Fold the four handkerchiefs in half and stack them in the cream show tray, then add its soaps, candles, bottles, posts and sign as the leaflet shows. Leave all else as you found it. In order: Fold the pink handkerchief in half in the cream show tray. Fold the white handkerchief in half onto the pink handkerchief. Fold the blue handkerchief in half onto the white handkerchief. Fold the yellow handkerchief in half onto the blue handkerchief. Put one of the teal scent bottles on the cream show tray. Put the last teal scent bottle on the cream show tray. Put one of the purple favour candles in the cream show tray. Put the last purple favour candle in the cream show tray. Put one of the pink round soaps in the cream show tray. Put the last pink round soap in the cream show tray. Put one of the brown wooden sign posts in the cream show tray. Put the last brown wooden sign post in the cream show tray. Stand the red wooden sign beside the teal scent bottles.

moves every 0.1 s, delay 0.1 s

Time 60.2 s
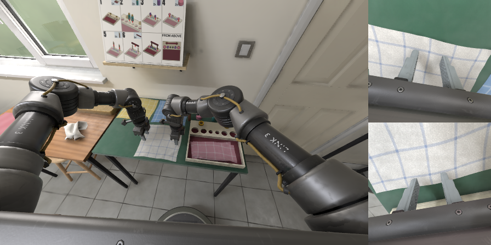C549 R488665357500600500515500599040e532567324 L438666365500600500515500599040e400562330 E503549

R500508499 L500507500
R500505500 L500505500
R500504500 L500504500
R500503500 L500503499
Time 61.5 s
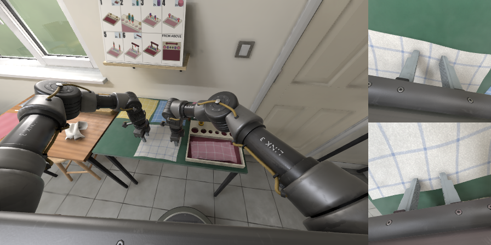C549 R488669358500600500516500599037e530571324 L437669365500600500515500599035e400565330 E503549

hold
hold
R500503500500500500495 L500503501500500500497
hold
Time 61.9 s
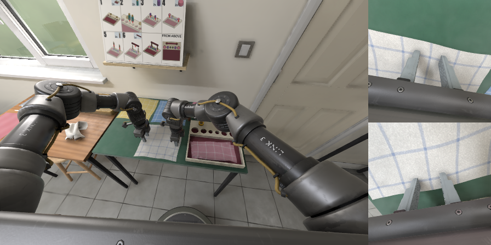C549 R488669358500600500516500599037e530571324 L437669365500600500514500599033e400565330 E503549

hold
hold
R500503501500500500496 L500503501500500499495
hold
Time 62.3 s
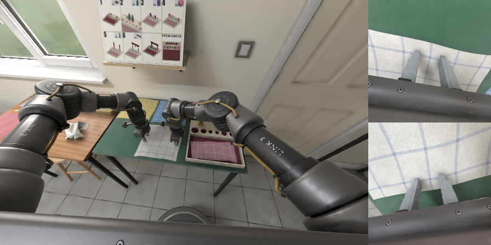C549 R488669358500600500516500599030e530571324 L437669365500600500515500599029e400565330 E503549

L500503500
R500503501500499500495 L500503500500500500495
hold
L500503501
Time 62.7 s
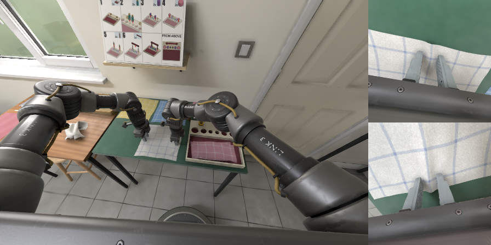C549 R488669358500600500515500599025e530571324 L437669365500600500515500599025e400565330 E503549

R500503501500500501495 L500503501500500500495
hold
hold
R500503500
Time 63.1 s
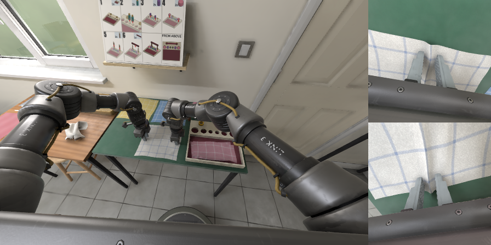C549 R488669358499600500515500599021e530571324 L437669365500600500515500599021e400565330 E503549

R500503500500500500495 L500503501500500500495
hold
hold
hold
R500503501500500500495 L500503501500500499494
